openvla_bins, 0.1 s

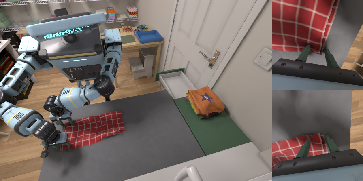R -434 331 751, 0 67 74, -98 16 -15, 53. L -469 224 854, 1 72 69, -98 15 -14, 50. Base. Camera 1553, 0 -69 -73

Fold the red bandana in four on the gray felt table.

128 128 128 128 128 128 122 128 128 128 128 128 128 117 128 128 128
